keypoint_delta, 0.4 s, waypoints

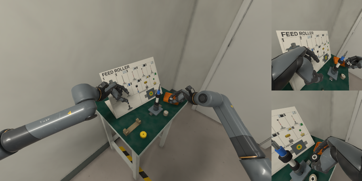R 229 472 490, -66 73 20, 38 9 92, 13, tips 16 25 123, 25 65 125, 6 44 63, -13 42 57. L -54 385 426, 75 66 6, 8 0 -100, 24, tips 16 -18 123, 26 -74 125, 6 -44 75, -13 -40 66. Base. Head 7 39. Camera 573, 0 63 78, 100 0 0

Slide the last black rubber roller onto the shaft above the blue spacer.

R468411505502499498490497476t502512497i499488496m500500500r500500500 L500500500500500495500500504t500500500i500500500m500500500r500500500 B500500500
